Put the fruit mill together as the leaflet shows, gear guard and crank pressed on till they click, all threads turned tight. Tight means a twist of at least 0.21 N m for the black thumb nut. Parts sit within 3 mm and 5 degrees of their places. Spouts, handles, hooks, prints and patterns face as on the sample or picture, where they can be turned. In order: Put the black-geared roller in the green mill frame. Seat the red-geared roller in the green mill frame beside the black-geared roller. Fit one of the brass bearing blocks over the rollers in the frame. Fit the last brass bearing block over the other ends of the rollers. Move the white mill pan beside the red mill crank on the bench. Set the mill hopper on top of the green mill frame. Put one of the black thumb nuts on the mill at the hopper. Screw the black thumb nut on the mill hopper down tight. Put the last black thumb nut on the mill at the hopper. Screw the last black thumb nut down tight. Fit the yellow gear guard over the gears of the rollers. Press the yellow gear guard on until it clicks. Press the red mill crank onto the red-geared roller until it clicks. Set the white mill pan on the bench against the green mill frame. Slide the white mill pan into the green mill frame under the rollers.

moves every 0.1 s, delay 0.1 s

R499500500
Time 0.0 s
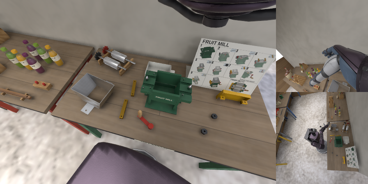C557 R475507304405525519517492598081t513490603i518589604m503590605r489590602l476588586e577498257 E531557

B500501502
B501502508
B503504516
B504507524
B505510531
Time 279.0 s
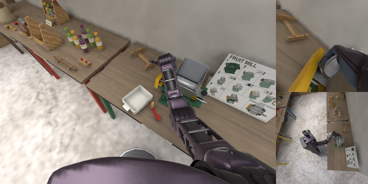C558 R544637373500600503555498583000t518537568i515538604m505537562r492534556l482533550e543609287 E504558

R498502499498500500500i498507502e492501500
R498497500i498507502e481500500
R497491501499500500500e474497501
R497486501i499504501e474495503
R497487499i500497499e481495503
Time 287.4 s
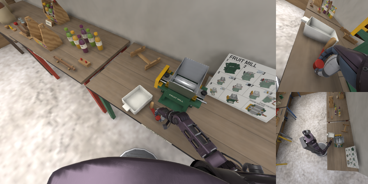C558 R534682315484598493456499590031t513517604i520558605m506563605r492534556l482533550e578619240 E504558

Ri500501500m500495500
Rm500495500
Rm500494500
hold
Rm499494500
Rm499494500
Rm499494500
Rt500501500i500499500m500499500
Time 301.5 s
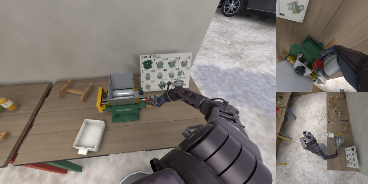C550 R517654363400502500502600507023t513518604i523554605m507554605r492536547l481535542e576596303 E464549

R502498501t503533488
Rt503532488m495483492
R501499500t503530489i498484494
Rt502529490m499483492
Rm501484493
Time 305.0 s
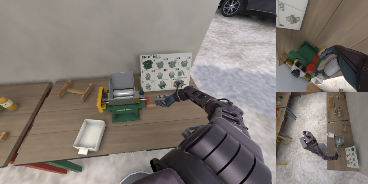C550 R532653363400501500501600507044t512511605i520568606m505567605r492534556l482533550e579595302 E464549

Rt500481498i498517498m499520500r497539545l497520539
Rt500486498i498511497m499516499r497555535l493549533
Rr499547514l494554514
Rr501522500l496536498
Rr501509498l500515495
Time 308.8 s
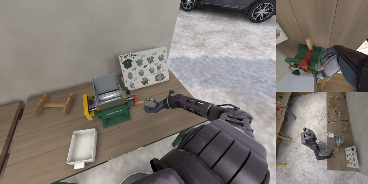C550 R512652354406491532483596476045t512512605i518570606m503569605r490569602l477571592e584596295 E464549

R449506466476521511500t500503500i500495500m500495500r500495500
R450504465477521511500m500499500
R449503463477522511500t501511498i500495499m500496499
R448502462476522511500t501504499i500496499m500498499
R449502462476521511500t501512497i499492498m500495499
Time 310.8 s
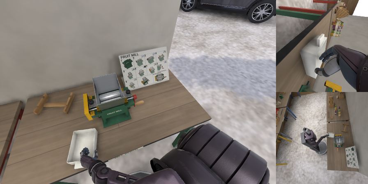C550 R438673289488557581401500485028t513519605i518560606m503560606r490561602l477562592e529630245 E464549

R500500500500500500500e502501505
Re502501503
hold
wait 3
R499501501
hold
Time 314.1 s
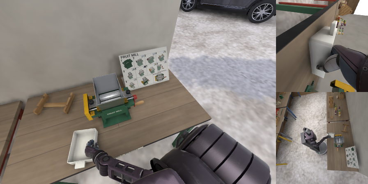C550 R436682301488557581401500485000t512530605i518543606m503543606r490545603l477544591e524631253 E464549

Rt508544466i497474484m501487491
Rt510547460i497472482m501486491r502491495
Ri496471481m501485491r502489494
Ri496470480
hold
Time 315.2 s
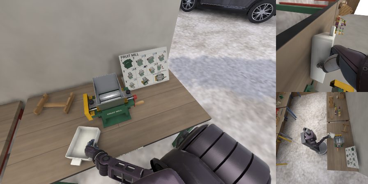C550 R436680302488557581401501485000t514534604i518543606m503541605r488539603l476540592e524631253 E464549

R500462499
R500464499
R499474499
R499486499e503500506
R499494500e502500505
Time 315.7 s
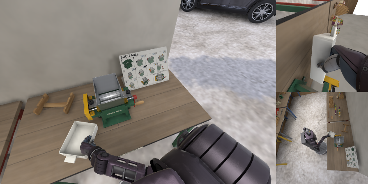C550 R436666301488558581401501485000t515534604i518543606m503541605r488538602l476540592e528631256 E464549

Rt506545462i496468478m501487492r504491494e501500502
hold
R499499499500500501500
hold
hold
hold
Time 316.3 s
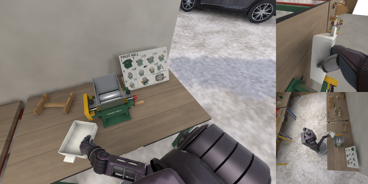C550 R436664301488557581401500485000t515534604i518543606m504541605r489538602l476540592e529631257 E464549

R507502499500498500500t505545463
R516505498501497500500
R530509498501494500500
R540511498501492499500
R549513502501490499500
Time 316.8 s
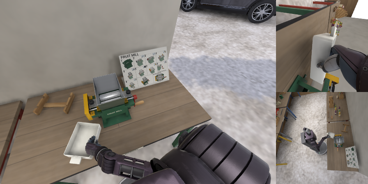C550 R444667301483557581402501479000t514534604i518543606m504541605r489538602l476540592e536631258 E464549

R553513508501488498500
R555513515501487498500
R554511521502486498500
R552509527502487498500
R549507530502487498500
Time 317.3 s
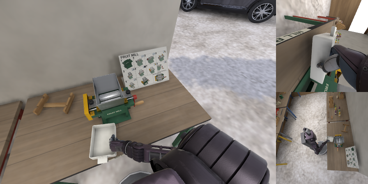C550 R470673307468556577409505458000t514534604i518543606m504541605r489538602l476540592e563623271 E464549

R542504531501488498500
R535502530501489498500
R524502524501492499500
R515502516500495499500
R507500507t504544463m501487492r503489493
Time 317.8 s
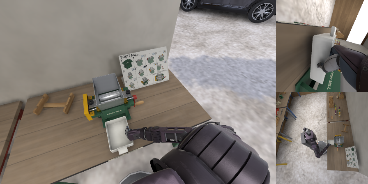C550 R488675321456555571418508443000t514534604i518543606m504541605r489538602l476540592e576609287 E464549

R502499502500499500500
hold
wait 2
Rt505544464m502488493r503490494
hold
hold
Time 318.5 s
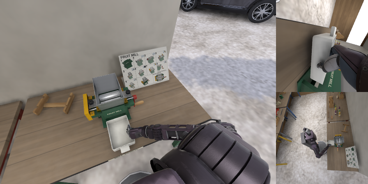C550 R489675322455555570419509442000t514534603i518543606m503541605r489538602l476540592e577607289 E464549

R498505502r504488493
R497511506499500501500
R495512510
R494510513499501501500t504544464r502489493
R493506515r502490494
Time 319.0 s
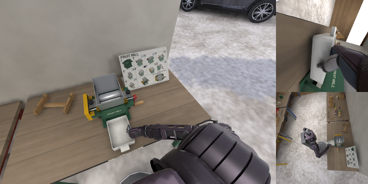C550 R488678324455556570419508442000t514534603i518543606m503541605r490538602l476540592e574609289 E464549

R493503515
R494502513
R495503510r503488492
R497503505
R499501502
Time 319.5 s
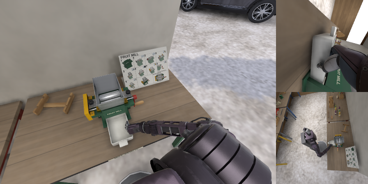C550 R485681331455556570419507442000t513534603i518543606m503541605r489538602l476540592e569611293 E464549

Rr502490494
Rr501491494
hold
hold
Rt499527486i498482491m501494496r500494497
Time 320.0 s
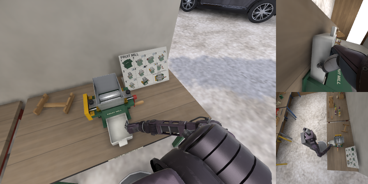C550 R485681332455556570419507442000t513534603i518543606m503541605r492539602l476540592e569611293 E464549

Rt499500500i500499500m500499500r499500500
Rt500498500i500502500m500502500r499502500l500502500
Rt500496500i500504500m500504500r500504500l500505500
Rt500491499i500511499m500513500r499515500l500512500
R499501500t500487500i500517499m500516499r500517500l499516500
Rt499492501i500511499m500511500r499511500l500512500
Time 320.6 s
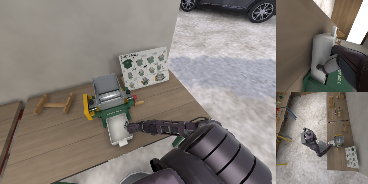C550 R485681332455556570419507442006t513529604i518548606m503546605r491544602l476545592e569611293 E464549

Rt499497501i500504500r500506500l500507500
Ri500498500l501504500
Rt500502500r500501500
R501498497t500501500
R504494493
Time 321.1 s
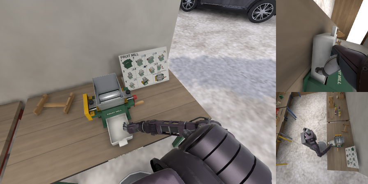C550 R485681332455556570419507442023t513521605i518557605m503557605r490557602l477558592e569611293 E464549

R508487487
R511479482
R511476481
R508479485
R505486490
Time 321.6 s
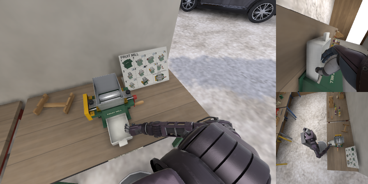C550 R489674326455556570419507442023t513522605i518557605m503557605r490557602l477559592e577606291 E464549

hold
hold
hold
Rt500499500i500501501m500499500
Rt500493501i499509502m500493497r500496498l500499499
R499500499t500481501i497521501m501482481r500484488l503489495
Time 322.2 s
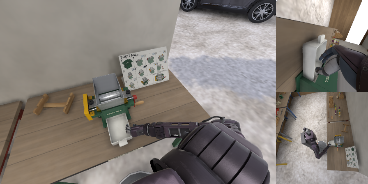C550 R491670323455556570419507442023t513521605i518558606m503557605r490557602l477559592e580604290 E464549

Rt500473499i496527498m502481467r502476469l505478483
Rt500474498i496523497m502488464r502482461l505476469
Rm501497476r501493467l502485467
Rr500499485l500496477
Rm500500496l500500491
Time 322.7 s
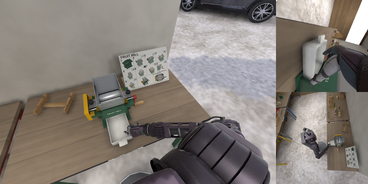C550 R491670323455556570419507442060t512490604i513589604m505537565r492533560l482532558e580604290 E464549

Rr500500498l501500498
R497499495t500509501i499490501r500501497l501500497
R494496487500501500500
R488494472500503501500t500508501i500492501
R481492458500506502500t500507501i500494501
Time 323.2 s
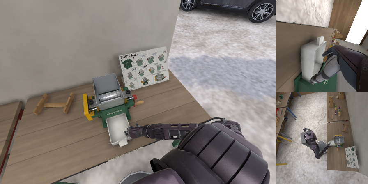C550 R490670320456556570418507443048t513497604i512580605m505537562r492534556l482533551e580605289 E464549

R478497449500510503500t500502500i500499500
R479505447501514505500
R485513455501515505500
R494516468501512503500
R500513483500507502500
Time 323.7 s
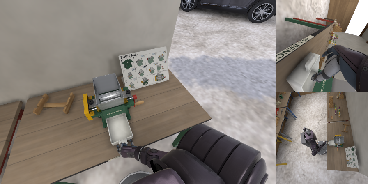C550 R482670299465553577409502458044t513500604i512578605m505537562r492534555l482533550e575617259 E464549

R501508493500504501500
hold
hold
hold
hold
hold
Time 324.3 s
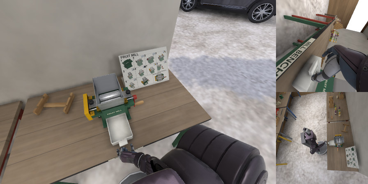C550 R482674295470552580406500465045t513500604i512578605m505537562r492534555l482533550e571619246 E464549

R497503505t500501500i500499500
R495506510t500506501i500493501m500500499l500500499
R494509514t500501500i500498500m500499500
R494509515499500500500t500507500i501492500m500500499r500500499
R494509514t500498500i500501500m500500501r500500501
R495507511t500499500i500502500r500500501
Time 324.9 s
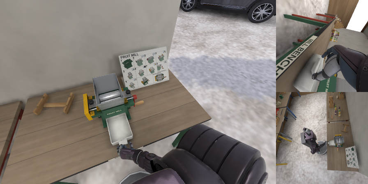C550 R480677299470552580406500465039t513504605i512574605m505536562r492534555l482533550e568621250 E464549

R496504507
hold
R499501500
Rt500503500i500496500
Rr500500499
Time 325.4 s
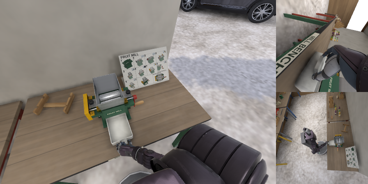C550 R479679303470553579406500465041t513503605i512575605m505537563r492534556l482533550e566622253 E464549

Rt500503500i500496500
Rt500503500i500496500
Rt500503500i500496500l500500501
Rt500503500i500495500
Rt500503500i500495500
Rt500499500i500499500
Rt500506500i500494500m500500499l501500499
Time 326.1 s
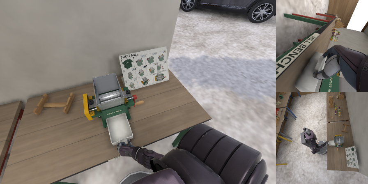C550 R479679302470553579406500465032t513507605i512568606m505537563r492534555l482533550e566622253 E464549

Rt501514499i502487498m500500497r500500498l501500498
Rt501519498i502482497
Rm500500497r500500497l501500498
Rt501520497i501482496m500500497l501500498
Rr500500498
Rm500500497r500500498l500500498
Rr500500498l500500498
R497498503499499500500
R495496510498500499500m500500498r500500498l500500498
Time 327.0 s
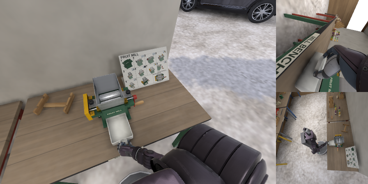C550 R479679302470553579406500465030t513509605i512566605m505537556r492533551l483533546e566622253 E464549

R493495517497500498500
R490495522497500498500
R489496526497500499500m500501498r500501499l500501499
R488498530
R487499532
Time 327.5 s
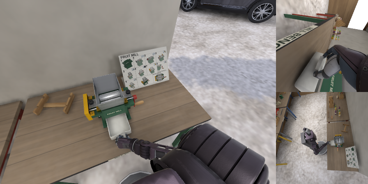C550 R475677312471557577406500465030t513509605i512566605m505537554r492534549l482533544e566622267 E464549

R487500533
R487500532r500501499l500501499
R487500533
R488500530
R490500525
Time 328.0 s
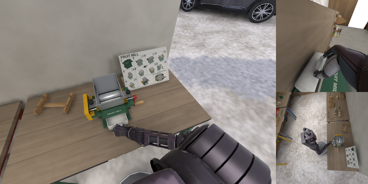C550 R469677328471557577406500465030t512509605i512566605m505538553r492535548l482534543e560621282 E464549

R493500518t501519497r499501499l500501500
R495500513
R495500510
R496500509
R496500507
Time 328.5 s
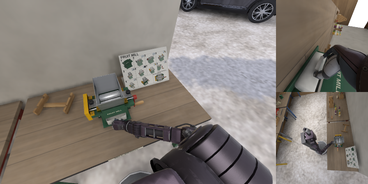C550 R466677337471557577406500465030t512509605i512566605m505538553r491536547l481535543e555620290 E464549

hold
hold
R499500502
hold
hold
R499500503
hold
R498500503
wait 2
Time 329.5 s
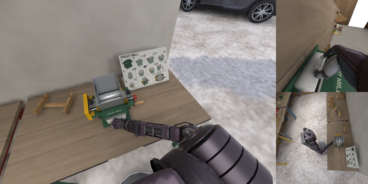C550 R466677338471557577406500465030t513510604i512566605m505538553r491536547l481535543e554620292 E464549

hold
hold
R499500501
R500500500
R500500500
hold
Rt499518497i503481496
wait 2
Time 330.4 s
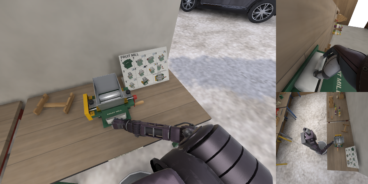C550 R466677337471557577406500465030t513509604i513566605m505538553r491536547l481535543e554620291 E464549

Rt500510499i501490499
Rt500501500i499500500
Rt500498500i499502500
Rt500496500i500504500
Rt500490500i500511500m500499502r500500501l500500501
R499500499i500511500m500500505r501497503l501498504
Rt500495500i500507500m500500505r500498505l500499503
Rm500500505r500499503l501498504
R500498496m500500504r500500502l500500503
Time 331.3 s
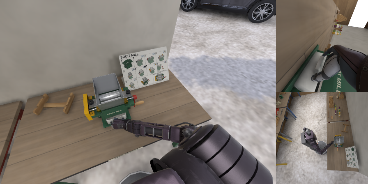C550 R466677337471557577406500465047t513499604i512579605m505537557r492534550l482534545e554620291 E464549

R502495492m500499504r500501503
R505489485l500500501
R508483478r500501503l500500501e520494495
R510475472t500490499i501510499r500500502
R511469469
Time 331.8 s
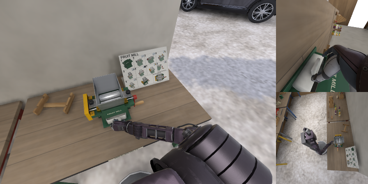C550 R468673332471557577406500465046t513499604i512579605m505536562r492535554l482534548e559619289 E464549

R511463467i500508499r500499501
R511459467
R510459468
R509462471l501499501
R507470477
